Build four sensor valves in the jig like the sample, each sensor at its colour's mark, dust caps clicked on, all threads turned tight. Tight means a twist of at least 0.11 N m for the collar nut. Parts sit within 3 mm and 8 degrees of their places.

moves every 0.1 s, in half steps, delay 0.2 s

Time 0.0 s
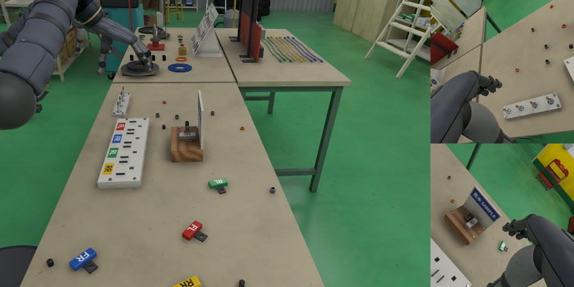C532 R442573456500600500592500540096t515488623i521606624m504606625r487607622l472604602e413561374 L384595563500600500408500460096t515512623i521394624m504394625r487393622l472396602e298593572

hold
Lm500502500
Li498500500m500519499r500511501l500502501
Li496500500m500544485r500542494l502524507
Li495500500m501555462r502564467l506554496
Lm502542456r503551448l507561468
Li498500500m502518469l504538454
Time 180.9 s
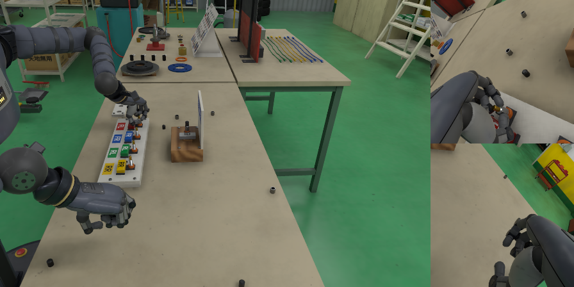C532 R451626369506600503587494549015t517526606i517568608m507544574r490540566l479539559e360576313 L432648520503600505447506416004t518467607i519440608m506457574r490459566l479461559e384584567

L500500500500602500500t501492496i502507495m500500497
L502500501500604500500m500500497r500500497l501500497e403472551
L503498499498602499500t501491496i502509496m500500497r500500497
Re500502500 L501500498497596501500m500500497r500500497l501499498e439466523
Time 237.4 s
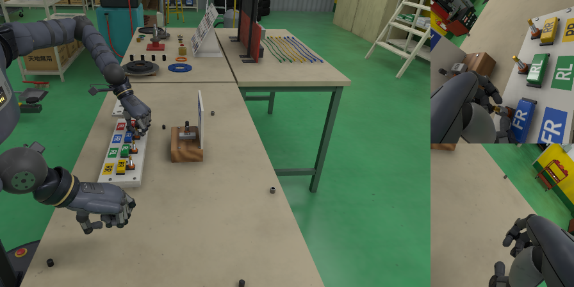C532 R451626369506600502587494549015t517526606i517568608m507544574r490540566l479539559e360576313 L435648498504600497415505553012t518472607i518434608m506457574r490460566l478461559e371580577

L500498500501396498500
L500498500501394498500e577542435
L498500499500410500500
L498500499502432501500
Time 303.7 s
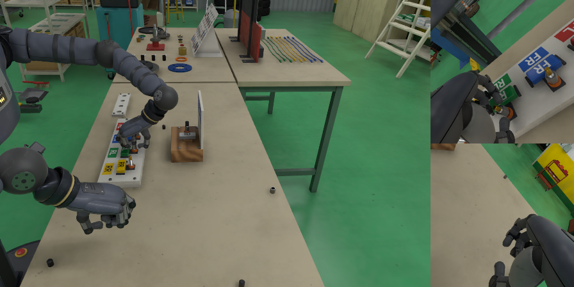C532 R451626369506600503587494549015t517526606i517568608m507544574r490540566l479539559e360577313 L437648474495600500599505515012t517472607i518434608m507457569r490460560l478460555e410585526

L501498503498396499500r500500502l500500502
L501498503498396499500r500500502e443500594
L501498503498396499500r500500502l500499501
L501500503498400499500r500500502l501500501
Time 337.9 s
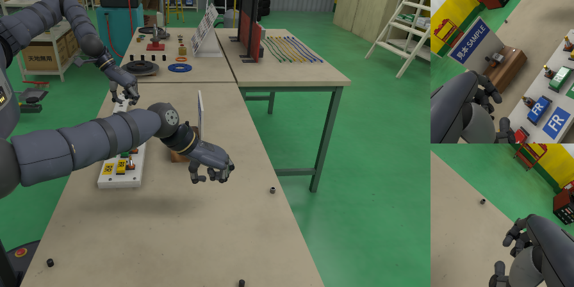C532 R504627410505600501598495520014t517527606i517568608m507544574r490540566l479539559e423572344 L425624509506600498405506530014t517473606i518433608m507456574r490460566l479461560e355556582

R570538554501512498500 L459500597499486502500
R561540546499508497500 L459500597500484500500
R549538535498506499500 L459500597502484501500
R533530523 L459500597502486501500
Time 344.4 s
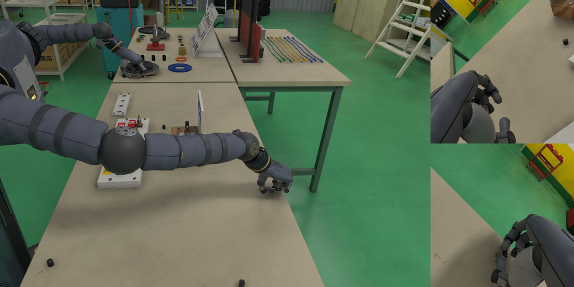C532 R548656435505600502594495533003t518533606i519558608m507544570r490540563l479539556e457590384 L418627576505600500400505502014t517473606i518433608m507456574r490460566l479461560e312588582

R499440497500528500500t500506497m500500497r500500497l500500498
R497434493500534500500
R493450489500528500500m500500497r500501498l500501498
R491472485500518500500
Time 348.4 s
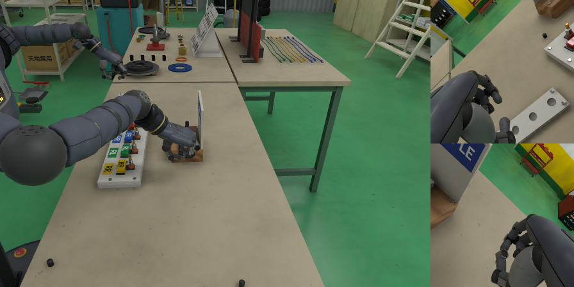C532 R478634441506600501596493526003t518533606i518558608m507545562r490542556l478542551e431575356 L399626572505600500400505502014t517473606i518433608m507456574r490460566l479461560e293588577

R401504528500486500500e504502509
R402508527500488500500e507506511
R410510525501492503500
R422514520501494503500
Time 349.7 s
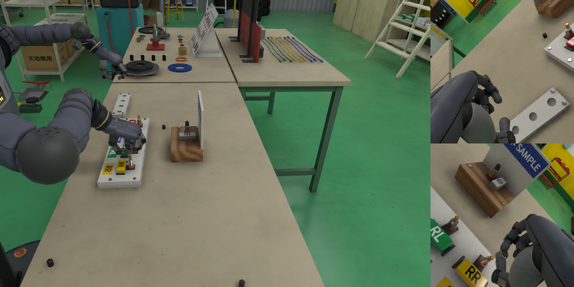C532 R441637451505600502591494540003t518533606i518558608m507545562r490542556l478542551e433579361 L399627572505600500400505502014t517473606i518433608m507456574r490460566l479461560e293588577

R499520502
R500520500
R500520500
R500522500e501506503
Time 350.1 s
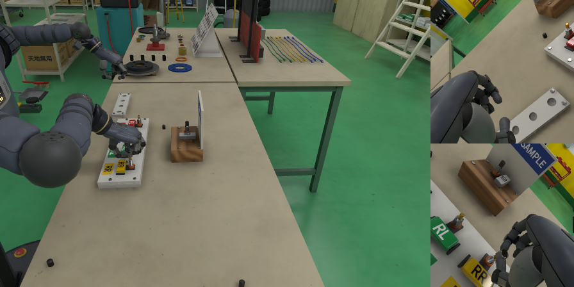C532 R440641452505600503592495540003t518533606i518558608m507545562r490542556l478542551e434582362 L399627572505600500400505502014t517473606i518433608m507456574r490460566l479461560e293588577

R500522500
R500518500
R500514500
hold
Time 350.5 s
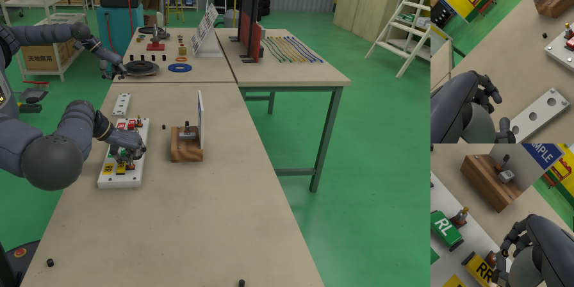C532 R440646452505600503591494540003t518533606i518558608m507545562r490542556l478542551e434584363 L399627572505600500400505502014t517473606i518433608m507456574r490460566l479461560e293588577

hold
hold
hold
hold
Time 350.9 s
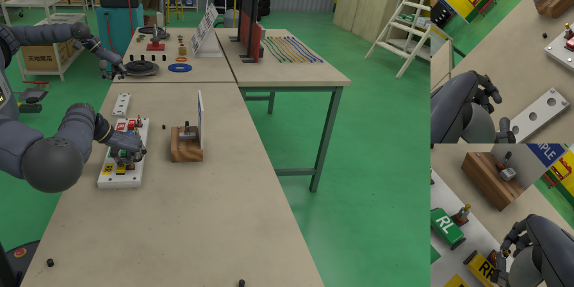C532 R440647452505600503591494540003t517533606i518558608m507545562r490542556l478542551e433585363 L399626572506600500400506502014t517473606i518433608m507456574r490460566l479461560e293588577

hold
R500502500500514500500t501507497i502492496r500501500
R498500499500528500500t501508496i502490495
R498500499500536500500t501509496
R500502500498534499500
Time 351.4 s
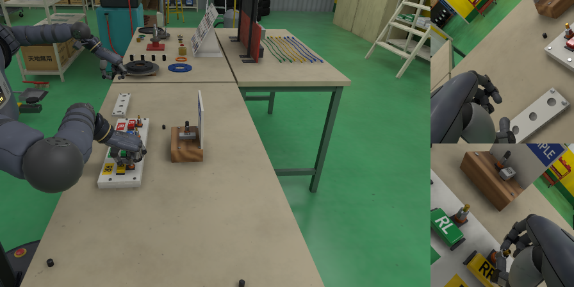C532 R440647452505600503593494537003t517533606i519558608m507545562r490542556l478542551e434585364 L399626572506600500400506502014t517473606i518433608m507456574r490460566l479461560e293588577

R500502500498520499500
hold
R500502500500502500500
hold
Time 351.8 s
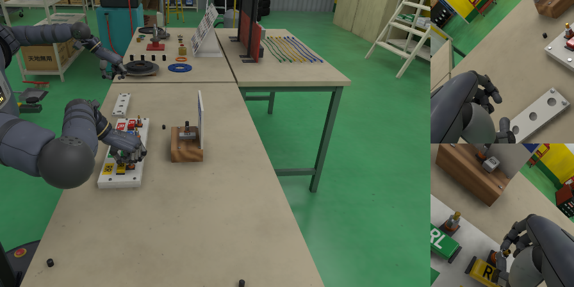C532 R440647452506600501599494516003t517533606i519558608m507545562r490543556l478542551e436589370 L399627572506600500400505502014t517473606i518433608m507456574r490460566l479461560e293588577

hold
hold
R500502500500498500500t501507497i501492496
R500502500500494500500t500502499i500497499
R500502500500476500500t500499500i500501500e496480476
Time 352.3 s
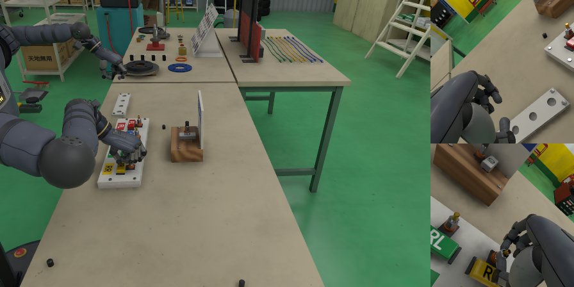C532 R440647452506600501599494515003t517533606i519558608m507545562r490543556l478542551e436589371 L399626572506600500400506502014t517473606i518433608m507456574r490460566l479461560e293588577

R500502500500452500500t500497500i500502500
R502500501500422500500t500496501i500503500
R503500499500402500500t500495500i500504500
R501498498500400500500t500496500i499506500m500499505r500498503l500498504e470446430
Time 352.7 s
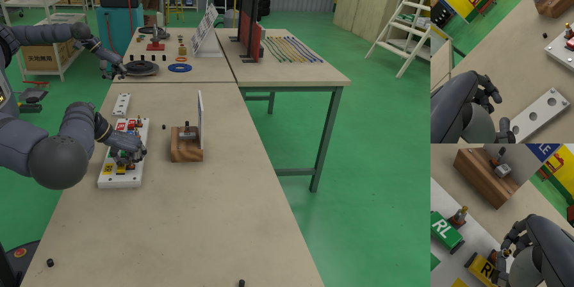C532 R440648453505600502592494539006t517531606i518560608m507545562r490543556l478542551e434586366 L399627572505600500400505502014t517473606i518433608m507456574r490460566l479461560e293588577

R500498500502406501500t500499499i499504499m500499506r500497504l500499503
R502496504502422501500m499501507r500498506l501498506
R502496504503442499500t500501500m499500506l501499502e502442508
R501498503503456499500m500500505r500500502l500500502e508436521
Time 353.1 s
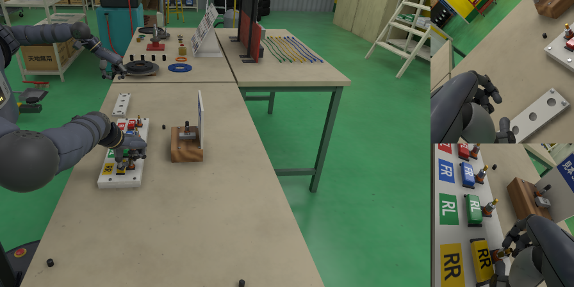C532 R440648452502600504546495589012t517528606i517565608m507544567r490540559l478540554e429576353 L399626572506600500400506502014t517473606i518433608m507456574r490460566l479461560e293588577

R500498500502462501500m500499504r500500502l500500502
R502498501500464500500m500500502r500500502e508458526
R504500500500462500500r500500502e505502508
R502500501500456500500r500500502l500500502e499550486
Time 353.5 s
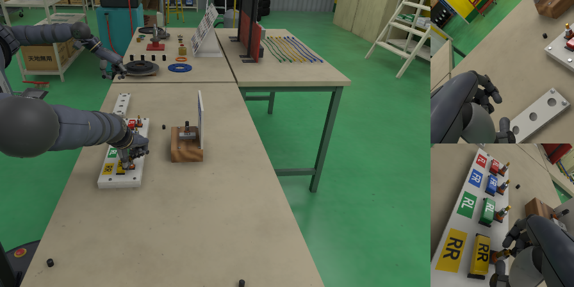C532 R440647453501600506514494599011t517528606i517566608m506544573r490540563l478540557e430562356 L399626572506600500400506502014t517473606i518433608m507456574r490460566l479461560e293588577

R499500502500448500500r500500502e501576487
R496502500500444500500e500582496 Le500502500
R498498499502440501500l501500501
R497502501500422500500
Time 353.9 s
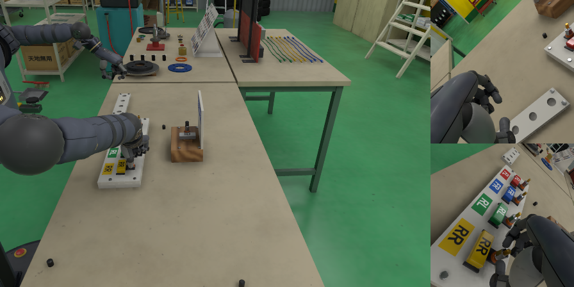C532 R441647453499600505481495598011t517528606i517566608m506544574r490540566l478539559e431570356 L399626572505600501400505502014t517473606i518433608m507456574r490460566l479461560e293587577

R500498504500404500500
R498500503500394500500e534524591
R499500502500392500500
R497500501498390499500e528500608
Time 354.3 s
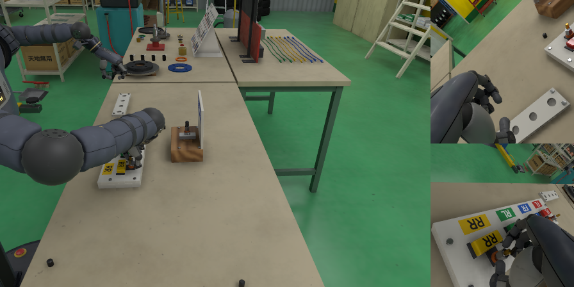C532 R440647453496600504428494569012t517528606i517566608m506544574r490540566l479539560e434581364 L399626572506600500400506502014t517473606i518433608m507456574r490460566l479461560e293588577

R496502500498394499500
R497500501498412499500e512482584
R500500500497434498500
R503500499498462496500
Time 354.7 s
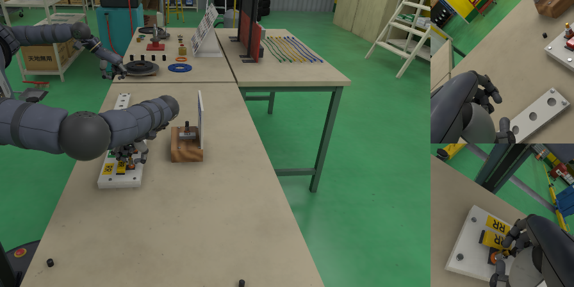C532 R439647454493600501400493493012t517528606i517566608m506544574r490540566l479539560e440582388 L399627572505600500400505502014t517473606i518433608m507456574r490460566l479461560e293588577

hold
hold
hold
Rt500504500i500496500
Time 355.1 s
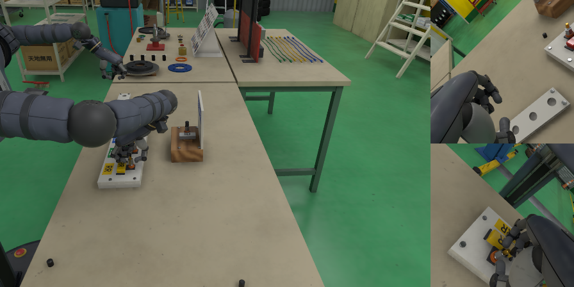C532 R439647453494600499403494476012t517528606i517566608m506544574r490540566l479539560e440581393 L399627572505600500400505502014t517473606i518433608m507456574r490460566l479461560e293587577

Rt500505500i500495500
hold
R501500498500504500500i500495500
R501498498500524500500i500495500
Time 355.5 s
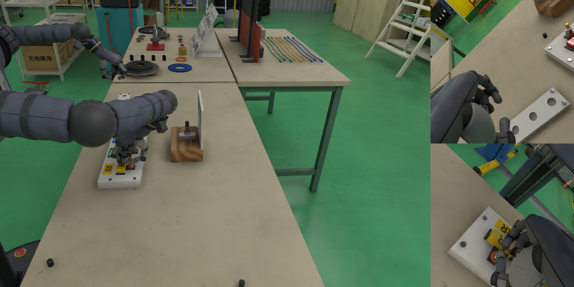C532 R439647453495600499403495477006t517532606i518562608m506544574r490540566l479539560e440581393 L399627572505600500400505502014t517473606i518433608m507456574r490460566l479461560e293587577

R501498498500550500500t501502500i501495500e499496460
R501500498500576500500t501500499i501498499
R503500499500596500500t501504497i501496497m500500498r500500498l500500498
R504500498502606501500t501507495i501493495m500500497r500500497e478498395
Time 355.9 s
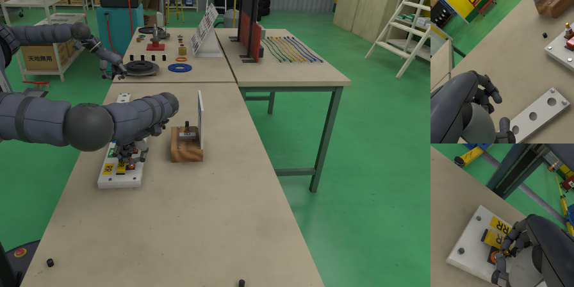C532 R439647453495600500400495501003t517533607i518559609m506544574r490540566l479539560e440580389 L399627572506600500400505502014t517473606i518433608m507456574r490460566l479461560e293588577

R502498497502610501500t501508496m500500497l501500497
R502498497500610500500t501509496i502491495m500500497r500500497e468480403
R501500498501606498500m500500497r500500497l501500498
R501500498503588499500m500500497r500500497l500500498e474466439
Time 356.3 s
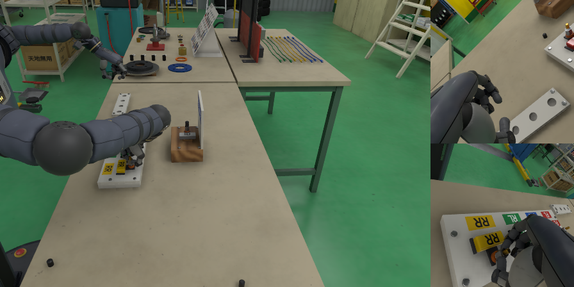C532 R440647453496600503437495577002t518534606i518559608m506544570r490540563l479540557e435579364 L399626572505600500400505502014t517473606i518433608m507456574r490460566l479461560e293587577

R501498498503568499500m500500497r500500497l500500498
R501500498501558498500e491442488
R499500497500554500500m500500497r500501497l500500498
R497498498500550500500e496460500
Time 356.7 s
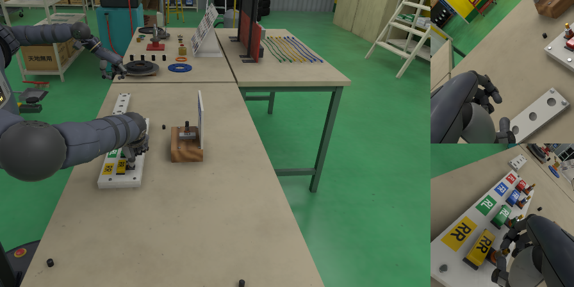C532 R441647453499600505482495598002t518534606i519559608m506544567r490540560l479540555e431573356 L399626572505600500400505502014t517473606i518433608m507456574r490460566l479461560e293588577

R496498500502546501500m500500497l500501498e494500487
R498500499502544501500m500501498r499501498l500501498e491536476
R501500498500544500500e490562475
R498502499500550500500e486580477 Le500504500
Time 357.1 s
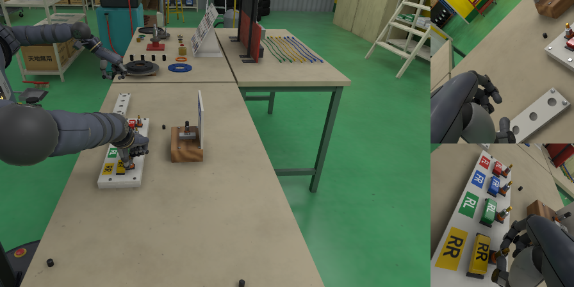C532 R440647453501600506521494598002t518534606i519559608m506544563r490541557l479540552e429568354 L399626572506600500400506502014t517473606i518433608m507456574r490460566l479461560e293587577

R498502499498572499500r500502499l500501499e488598488
R500500496498592499500
R502500497501604498500
R501500498501604498500
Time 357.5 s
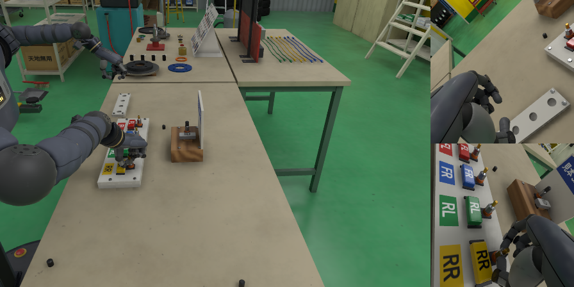C532 R440647453503600504558495581003t518534606i520559608m506545563r490542556l478541551e427581351 L399626572506600500400506502014t517473606i518433608m507456574r490460566l479461560e293588577

R498500499498590499500e530544584
R498500499498568499500e527520575
R500500500498538499500
R500500500497514501500
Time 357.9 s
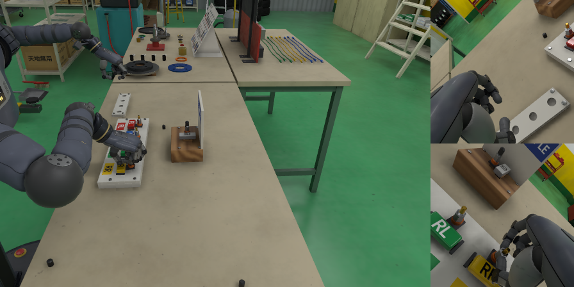C532 R440647452506600503596494526003t518534606i520559608m506545563r490543556l478542551e432594363 L399627572505600500400505502014t517473606i518433608m507456574r490460566l479461560e293588577

R499500497497504501500
hold
R500500500
Rt501506497i500493496
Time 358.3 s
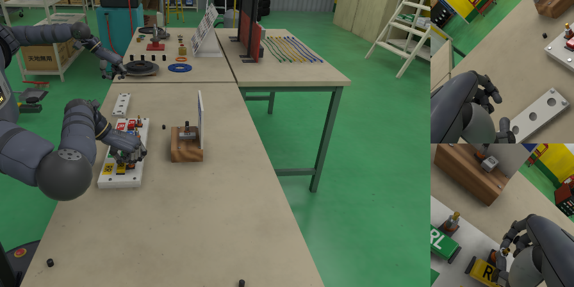C532 R440647452506600501599494515003t518534606i520559608m506545563r490543556l478542551e434595369 L399626572505600500400505502014t517473606i518433608m507456574r490460566l479461560e293588577

Rt500502499i500497499
R500500500500494500500t500499500i500501500
R500500500500476500500t500497500i500502500
R501500498500452500500t500496502i500504500e486472449
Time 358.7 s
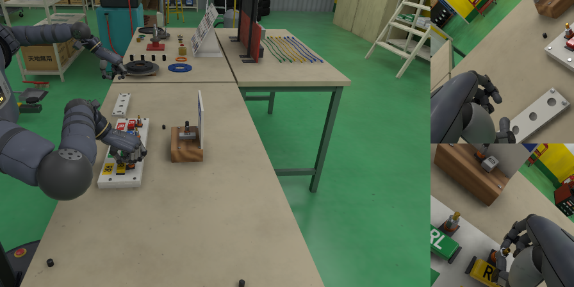C532 R440647452506600501598494517003t518534606i519559608m506545563r490543556l478542551e434595369 L399627572505600500400505502014t517473606i518433608m507456574r490460566l479461560e293588577

R501500498500426500500t500495501i500504500
R500500500499406502500t500497500i500505500m500499505r500498504l500499504
R500500500499402502500i499503500m500498507r500499504l500499503e473446432
R502498501502406501500m500498508r500498507l501498506e485434460
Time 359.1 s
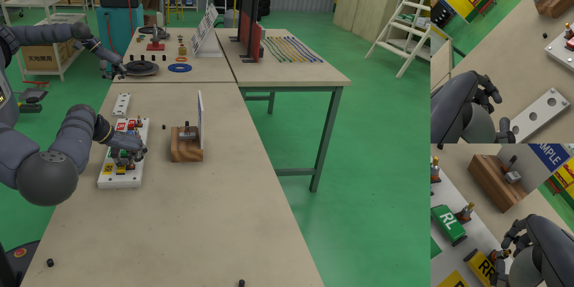C532 R440647452505600502584494554010t518529607i519563608m506545563r490543556l478542551e431590360 L399626572506600500400506502014t517473606i518433608m507456574r490460566l479461560e293588577

R502498501503420502500m500500506r500499504l500500503
R502498501503436502500m500501504r500500504l500500503
R502498501502446501500r500500502l500500502e507450511 Le500500500
R502498501502448501500r500500502
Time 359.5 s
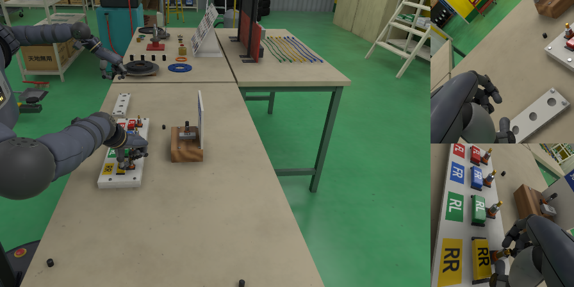C532 R440647453502600504535495593011t518528606i518565608m506543572r490541563l478540556e428578351 L399627572505600500400505502014t517473606i518433608m507456574r490460566l479461560e293588577

R503498502500448500500m500500501r500500502e508492514
R501500503500446500500r500500502l501500501
R497502501500444500500r500499501
R497500501502442501500
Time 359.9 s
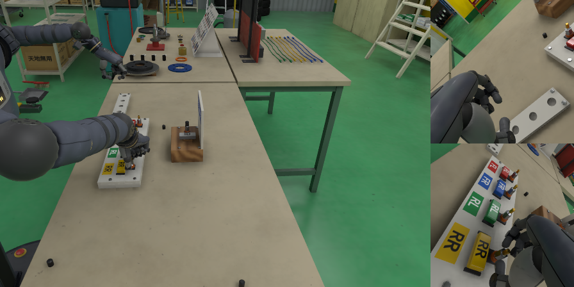C532 R441647453500600505498495600011t518528606i518566608m506544574r490541565l478540558e429571353 L399627572505600500400505502014t517473606i518433608m507456574r490460566l479461560e293588577

R499500502502428501500l500499501
R499500502500410500500
R498500503500398500500e533522581
R496500502500394500500
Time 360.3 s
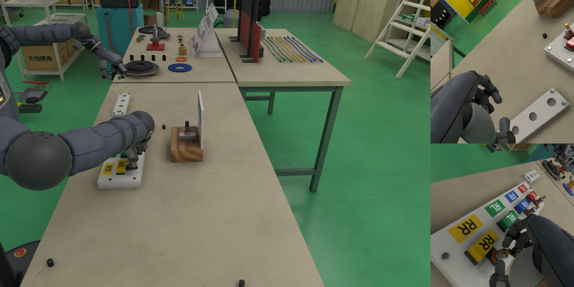C532 R440647453497600505451494587011t518528606i518566608m506543574r490540566l479539559e432579358 L399626572506600501400506502014t517473606i518433608m507456574r490460566l479461560e293588577

R497498501500392500500
R497500501498394499500e524498606
R499500502498408499500
R500500500498426499500
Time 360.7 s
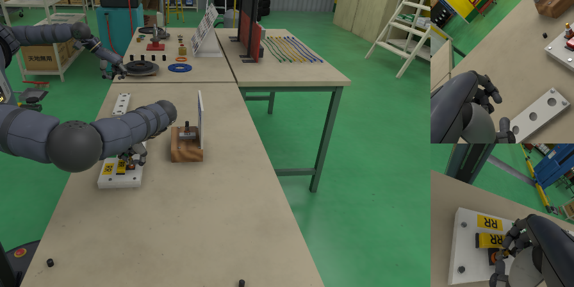C532 R439647453494600503404494528011t518528606i518566608m506543574r490540566l479539560e438583376 L399627572505600501400505502014t517473606i518433608m507456574r490460566l479461560e293588577

R499500497498454499500
hold
hold
R501500498498500499500
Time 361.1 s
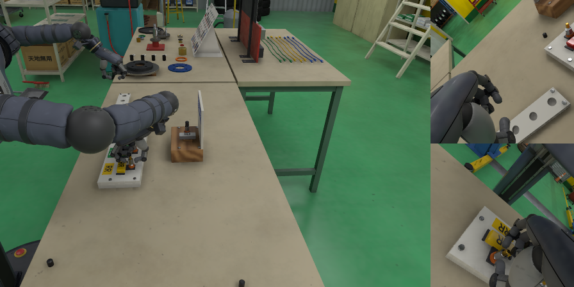C532 R439647453494600500402494483011t518528606i518566608m506543574r490540566l479539560e440583390 L399627572505600500400505502014t517473606i518433608m507456574r490460566l479461560e293588577

Rt500502500i500498500
Rt500505500i500495500
Ri500495500
Ri501495500
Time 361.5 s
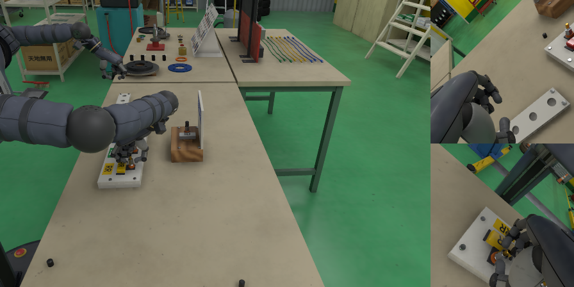C532 R439647453494600499402494482010t518529606i518565608m506543574r490540566l479539560e440583391 L399627572505600500400505502014t517473606i518433608m507456574r490460566l479461560e293588577

Rt500502500i501495500
R500502500500518500500i501495500
R502502501498542499500t500500499i500498498e498498468
R503502499499568497500t500504497i500496496m500500497r500501498l501501498
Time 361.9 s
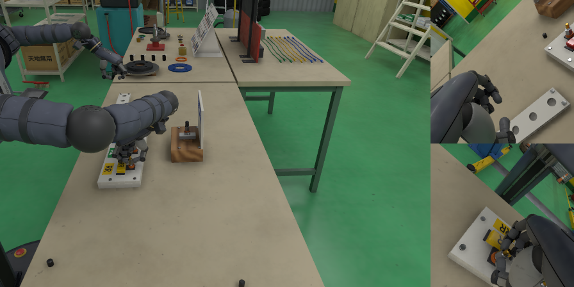C532 R439647453494600499402494484004t518533607i519559609m506543574r490540566l479539560e440583391 L399627572505600500400505502014t517473606i518433608m507456574r490460566l479461560e293588577

R503500499501590498500t501508496i501493495r500500497
R502500497502602501500m500500497r500500497l501500497e479500400
R502500497502606501500t501508497i502490496m500500497r500500497l500500497
R501500498503606499500m500500497r500500497e468482403
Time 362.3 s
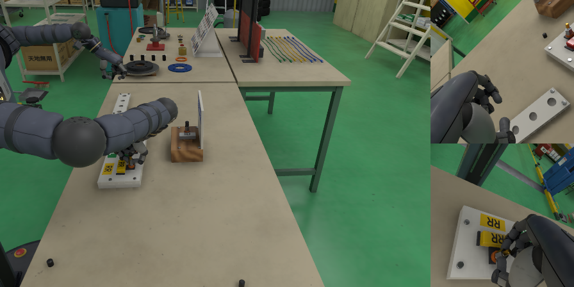C532 R440647454495600501407495537003t518534606i518559607m506544572r490540564l479540558e439583379 L399627572505600500400505502014t517473606i518433608m507456574r490460566l479461560e293588577

R501500498501606498500t501508496m500500497r500500497l500500498
R502500497501592498500m500500497r500500497l500501498e473460437
R502500497503572499500
R501502498503558499500m500500497r500501497l500501498
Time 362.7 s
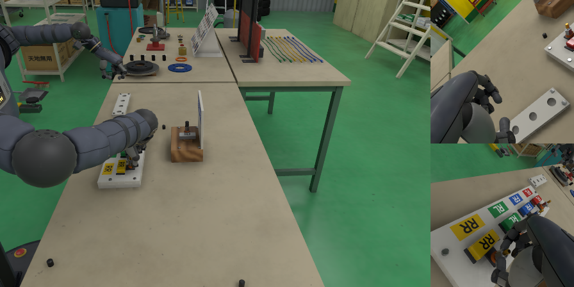C532 R440647453498600504459496591003t518533606i519558608m506544568r490540560l479540555e433579360 L399627572506600500400506502014t517473606i518433608m507456574r490460566l479461560e293588577

R499502497500554500500e493460489
R498502496500552500500m500500497l500501498e494474491
R497500498500550500500m500501498r499501499e492510483 Le500496500
R498500499500550500500e487546478 Le500490500
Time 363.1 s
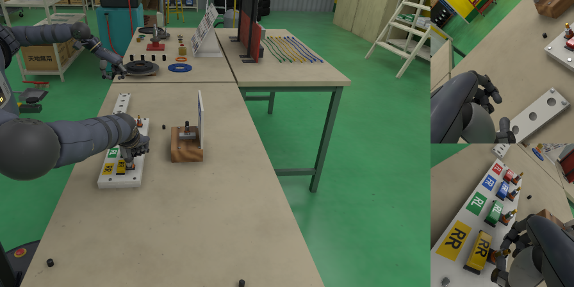C532 R441647453500600505502495600002t519534606i519558608m506544565r490541557l478541553e430571354 L399627572505600500400505502014t517473606i518433608m507456574r490460566l479461560e293588577

R498502499500552500500e487566483
R499504497500566500500r500502499l500500499e484590488
R499502497498588499500e492598509
R499502497498602499500
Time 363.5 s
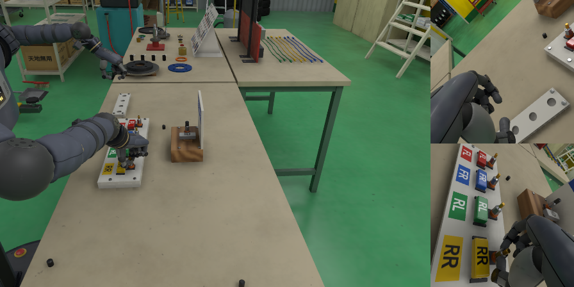C532 R440647453502600505538495592003t518534606i519558608m506545563r490542557l478542552e427578350 L399626572505600500400505502014t517473606i518433608m507456574r490460566l479461560e293587577

R498500499501608498500
R498500499501596498500
R498500499498576499500e526530579
R500500500497550498500
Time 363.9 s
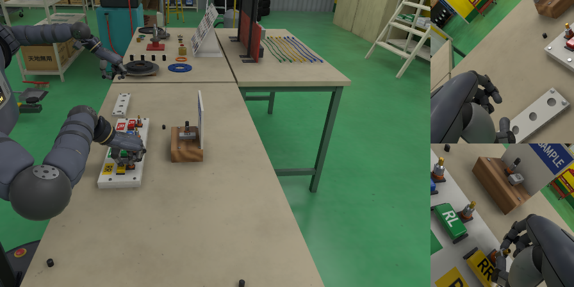C532 R440647452505600503590494543003t518534606i519559609m506545563r490543556l478542551e428595357 L399626572505600500400505502014t517473606i518433608m507456574r490460566l479461560e293588577

R500500500
R498500499497506501500
hold
R500500500500500500500
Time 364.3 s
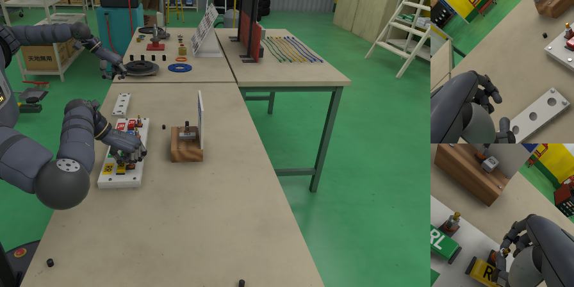C532 R440647452506600501599494515003t518534606i519558609m506545563r490543556l478542551e432600369 L399627572505600500400505502014t517473606i518433608m507456574r490460566l479461560e293587577

Rt500507497
Rt500503499i500496498
R500500500500498500500t500499500i500501500
R501500498500482500500t500498500i500502500e498484480
